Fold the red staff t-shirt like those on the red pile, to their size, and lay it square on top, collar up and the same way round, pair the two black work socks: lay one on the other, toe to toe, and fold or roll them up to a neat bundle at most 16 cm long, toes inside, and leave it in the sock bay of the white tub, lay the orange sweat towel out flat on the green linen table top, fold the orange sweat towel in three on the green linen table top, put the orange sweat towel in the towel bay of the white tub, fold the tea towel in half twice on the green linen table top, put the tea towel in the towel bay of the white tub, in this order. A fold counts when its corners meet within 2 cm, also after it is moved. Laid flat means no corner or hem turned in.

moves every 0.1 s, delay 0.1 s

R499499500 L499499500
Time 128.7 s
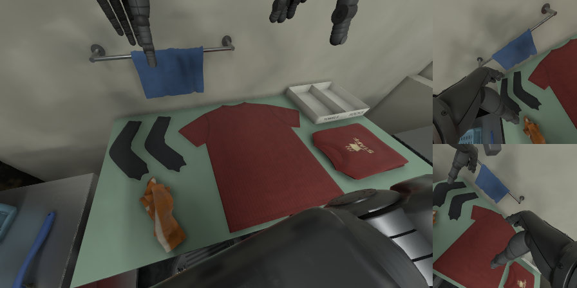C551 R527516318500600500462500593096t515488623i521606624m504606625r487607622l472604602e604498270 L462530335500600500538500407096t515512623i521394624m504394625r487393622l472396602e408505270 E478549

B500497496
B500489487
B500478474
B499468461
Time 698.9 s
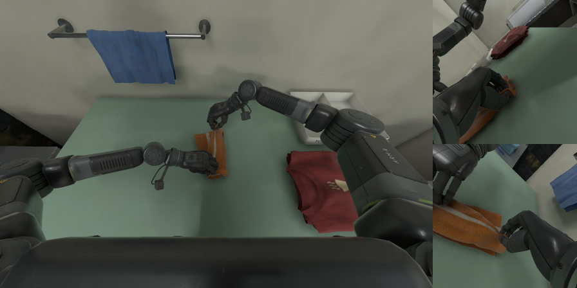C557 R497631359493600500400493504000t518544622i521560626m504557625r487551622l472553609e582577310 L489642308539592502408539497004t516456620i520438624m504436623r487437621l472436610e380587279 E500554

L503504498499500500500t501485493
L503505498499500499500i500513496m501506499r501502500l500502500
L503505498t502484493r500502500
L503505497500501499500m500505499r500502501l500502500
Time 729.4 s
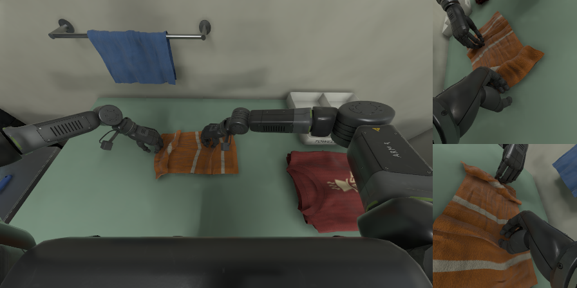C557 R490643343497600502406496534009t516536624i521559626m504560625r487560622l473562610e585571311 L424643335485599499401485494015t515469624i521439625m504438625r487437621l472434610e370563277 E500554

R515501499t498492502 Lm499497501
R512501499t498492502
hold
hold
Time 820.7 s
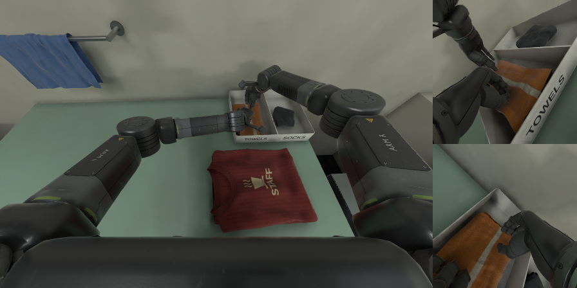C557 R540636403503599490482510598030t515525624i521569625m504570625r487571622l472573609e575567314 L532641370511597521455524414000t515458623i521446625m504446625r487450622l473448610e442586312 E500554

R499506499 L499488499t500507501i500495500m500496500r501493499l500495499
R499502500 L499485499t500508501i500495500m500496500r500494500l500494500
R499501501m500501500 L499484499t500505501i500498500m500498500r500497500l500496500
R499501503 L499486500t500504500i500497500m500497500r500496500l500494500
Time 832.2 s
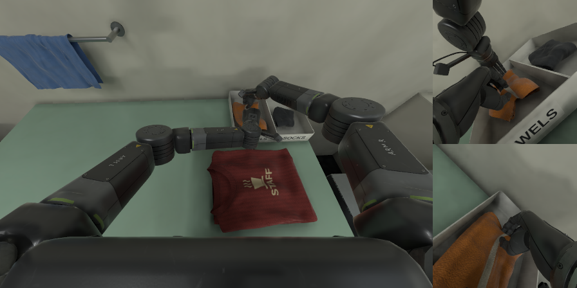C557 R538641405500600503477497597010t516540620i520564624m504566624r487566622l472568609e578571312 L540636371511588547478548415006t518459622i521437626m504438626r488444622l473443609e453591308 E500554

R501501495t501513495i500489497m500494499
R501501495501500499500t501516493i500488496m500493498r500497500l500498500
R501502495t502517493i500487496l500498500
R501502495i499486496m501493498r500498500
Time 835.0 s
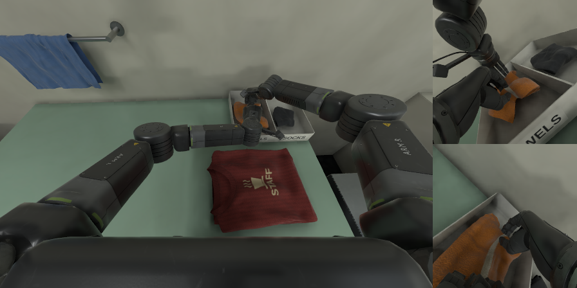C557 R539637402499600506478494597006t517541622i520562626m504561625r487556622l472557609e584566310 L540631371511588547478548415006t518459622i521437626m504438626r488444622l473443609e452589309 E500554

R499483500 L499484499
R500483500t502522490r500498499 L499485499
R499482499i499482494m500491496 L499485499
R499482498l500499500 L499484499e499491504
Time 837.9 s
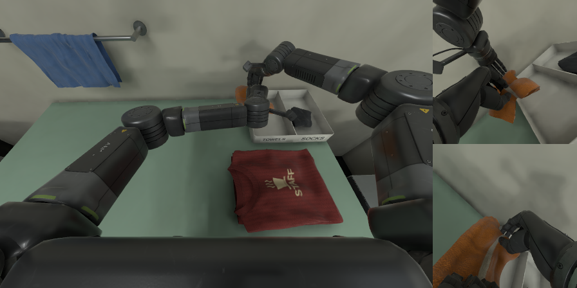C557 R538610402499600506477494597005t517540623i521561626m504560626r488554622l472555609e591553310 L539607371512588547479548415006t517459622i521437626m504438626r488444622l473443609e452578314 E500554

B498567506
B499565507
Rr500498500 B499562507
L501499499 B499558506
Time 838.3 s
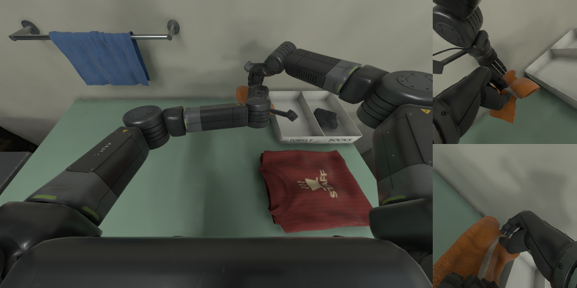C557 R539610402499600506477494597005t517540623i521561626m504560626r488554622l472555609e592554310 L540607371512588547478548415006t517459622i521437626m504438626r488444622l473443609e454578314 E500554

B499549505
Rr500499499 B499540504
B499529503
B500516501
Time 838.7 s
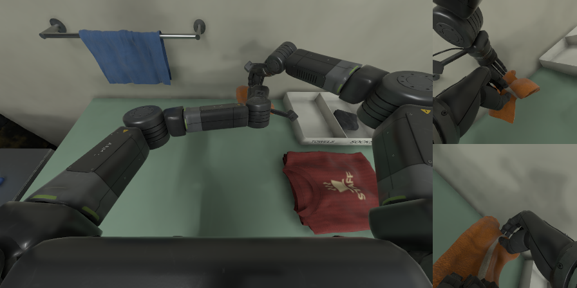C557 R540610402500600506478494597005t517540623i521561626m504560626r488554622l472555609e592554310 L541607371512588547478548415006t517459622i521437626m504438626r488444622l473443609e453578314 E500554

hold
hold
hold
hold
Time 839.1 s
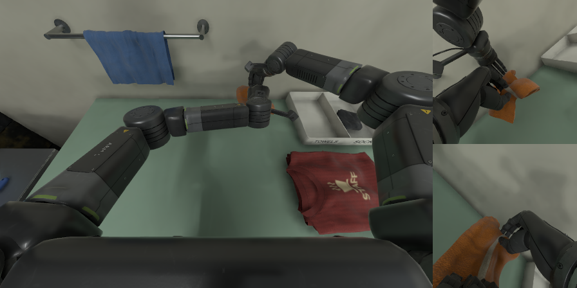C557 R539611402499600506478494597005t517540623i521561626m504560626r488554622l472555609e588554310 L540608371511588547478548415006t517459622i521437626m504438626r488444622l473443609e450578314 E500554

hold
R497498499
R499499499
hold
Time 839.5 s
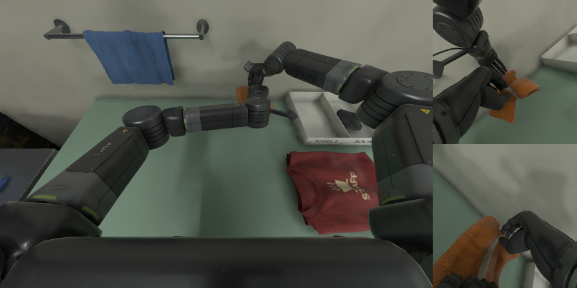C557 R539610402499600506477494597005t517540623i521561626m504560626r488554622l472555609e588554310 L540607371512588547478548415006t517459622i521437626m504438626r488444622l473443609e450578314 E500554

hold
hold
hold
R497498496 L497499496
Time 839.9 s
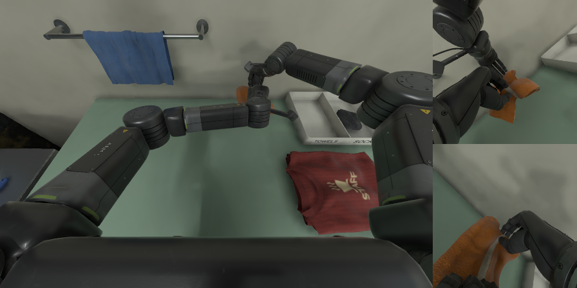C557 R539611402499600506478494597005t517540623i521561626m504560626r488554622l472555609e588554310 L540607371511588547478548415006t517459622i521437626m504438626r488444622l473443609e450578314 E500554

R496498492 L496499492
R494499485 L493499485
R491499479 L490499479
R489500475 L488500475
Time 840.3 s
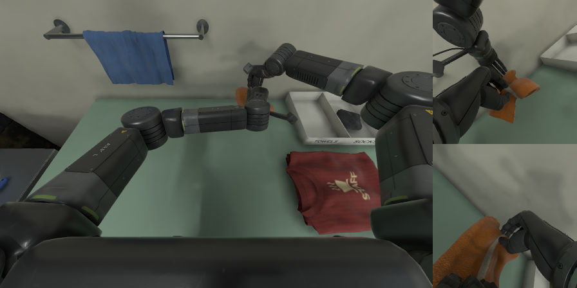C557 R538611398499600506478494597005t517540623i521561626m504560626r488554622l472555609e590553309 L539608367512588547478548415006t517459622i521437626m504438626r488444622l473443609e449579314 E500554

R488501473 L487502474
R488503473 L487503474e488505499
R488504473 L487504474e489504499
R488504474 L488504475e490505499
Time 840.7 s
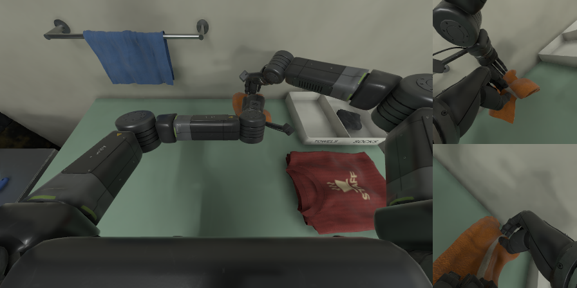C557 R534611390499600507478493597005t517540623i521561626m504560626r488554622l472555609e594553307 L535609359512588547478548415006t517459622i521437626m504438626r488444622l473443609e444582313 E500554

R489505475e506499496 L489505475e491507497
R489505476 L489506475e492508497
R490506476 L489506476e492508497
R490508476 L489508476e493508497
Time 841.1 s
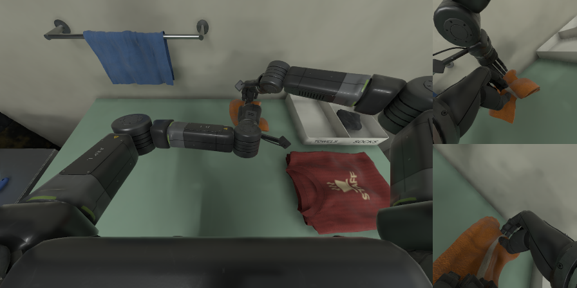C557 R530614380499600507478493597005t517540623i521561626m504560626r488554622l472555609e597553305 L530611348512587547478548415006t517459622i521437626m504438626r488444622l473443609e440584312 E500554

R490508477 L490508477
R490507478 L490508478
R490508478 L490509478
R491509478 L491509479
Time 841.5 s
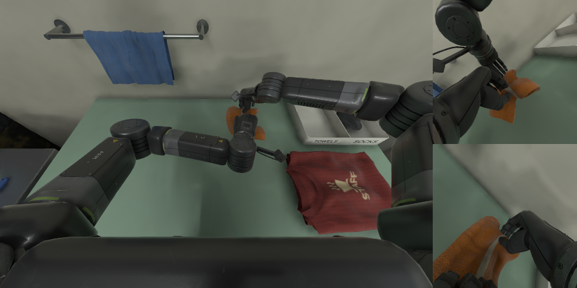C557 R526617371499600507478493597005t517540623i521561626m504560626r488554622l472555609e599555304 L526615340512588547478548415006t517459622i521437626m504438626r488444622l473443609e437587311 E500554

R491509479 L491509479
R491510480 L491510480
R491510480e499504500 L491511480e496507496
R492512481 L492512481
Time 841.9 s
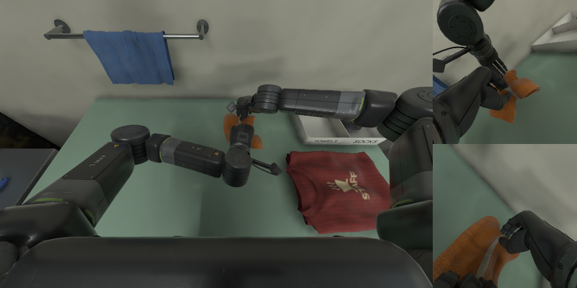C557 R523622363499600507478493597005t517540623i521561626m504560626r488554622l472555609e599557303 L523619332512588547478548415006t517459622i521437626m504438626r488444622l473443609e436591309 E500554

R492513482 L492514482
R493517482 L493517482
R493519483 L493519483
R494519485 L494519485
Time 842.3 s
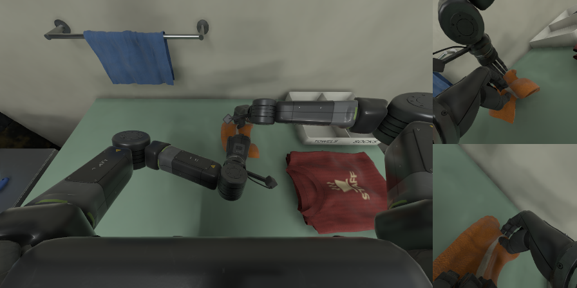C557 R521628357499600506478494597005t517540623i521561626m504560626r488554622l472555609e599560304 L521625326512588547478548415006t517459622i521437626m504438626r488444622l473443609e434595307 E500554

R494518487 L494518487e498508495
R496513490 L495514490
R497509493 L497509493
hold
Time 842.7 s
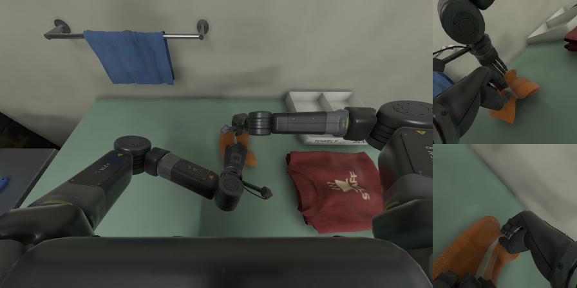C557 R519634352499600506478494597005t517540623i521561626m504560626r488554622l472555609e598565303 L519631321512588547478548415006t517459622i521437626m504438626r488444622l473443609e433599305 E500554

L499500498
L499499499
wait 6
R500500499 L499499499
R500502499 L499500499
R500505498 L499501498
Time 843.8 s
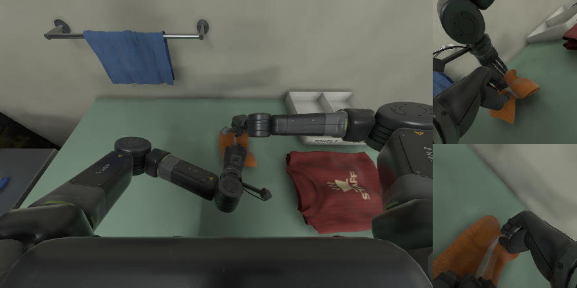C557 R519635352499600506477494597005t517540623i521561626m504560626r488554622l472555609e598566303 L519632321511588547478548415006t517459622i521437626m504438626r488444622l473443609e433599304 E500554

R499507497 L499502498
R499509497e497503501 L499502497
R499510497500501500500 L499502497
R499509498499502500500 L499502497
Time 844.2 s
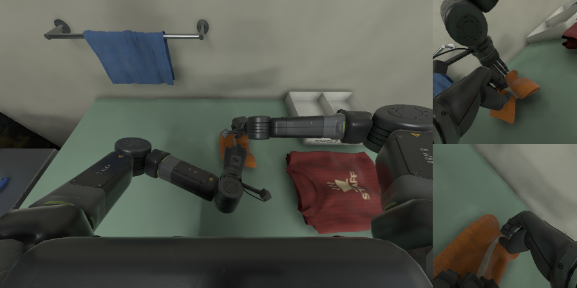C557 R519638352499600506478494597005t517540623i521561626m504560626r488554622l472555609e598568303 L519633320511588547478548415006t517459622i521437626m504438626r488444622l473443609e433600304 E500554

R499510497498503499500 L499501497
R500508498498503499500 L500501498
R500505498t501522490i499483493 L500500498
R500504498500501500500t501519493i499485495m500492497
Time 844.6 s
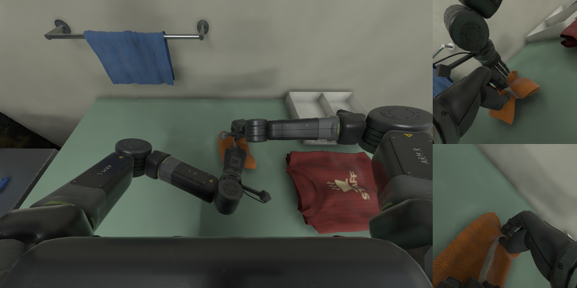C557 R519641351500600505480495598005t517540623i521561626m504560626r488553622l472555609e596569304 L519634320512588547478548415006t517459622i521437626m504438626r488444622l473443609e433601304 E500554

R500504498501501500500t500517493i499486495
Rt500512496i499489497m500494498r500501500l500501500
R500504500t499501499i499495498m501498498r500505500l500505500
R500504501499501500500t498493501i500499499m501501499r500507500l500506500
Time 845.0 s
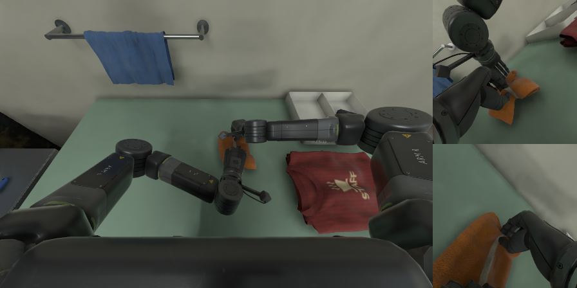C557 R519641351500600506482494598005t517540623i521561626m503560626r488554622l472555609e596570304 L519634320511588547478548415006t517459622i521437626m504438626r488444622l473443609e433601304 E500554

R500504501498501500500t498493501i500499499r500506500l500506500
R500504501t498490502i500502499m500503500r500506500l501507500
R500503502t498491501i500503499m500503500
R499503502499500499500t498489501i500505500m500505500r500504500l500505500
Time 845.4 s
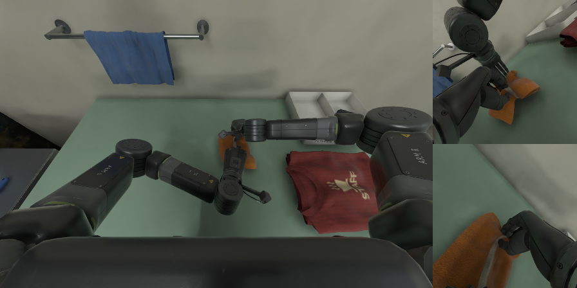C557 R519641352499600505483495598011t516535623i521561625m504561625r488561622l472562609e596570304 L519634320512588547478548415006t517459622i521437626m504438626r488444622l473443609e434601304 E500554

R500503501499501499500t498490501i500505500m500505500r500503500
R500502501t498489501m499506500r500504500l500504500
R500502501t498488501i500503500m499506500r500504500l500504500
R500502501499500499500t498487501i500503501m500506501r500504500l500504500
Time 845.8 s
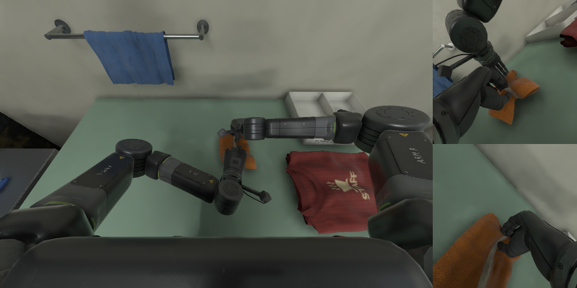C557 R518641353500600504483496599024t515528624i521567625m504568625r488566622l472568609e595570305 L519634320512588547478548415006t517459622i521437626m504438626r488444622l473443609e434601303 E500554

R500502501t499487501i500504501m500503501r500505500l500505500
R500502501t499488500i500503500l500503500
R499501501500501500500t500490500i500504500m500501500r500504500l500504500
R499501501
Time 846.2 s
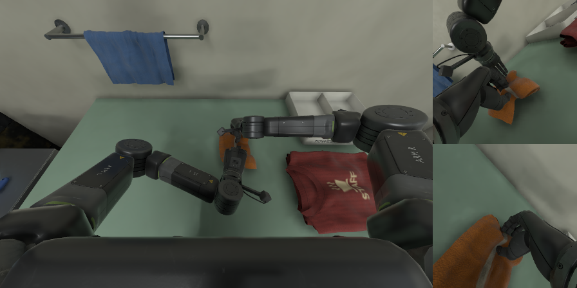C557 R518642354501600503484497599039t514518624i521571626m504573626r487572622l472574609e594570305 L519634320512588547478548415006t517459622i521437626m504438626r488444622l473443609e434601303 E500554

R499501501t501492500i500504500m500503500r500504500l500504500
R500501501499500500500t501494501
R500500501t502496501
R499498500t502498501
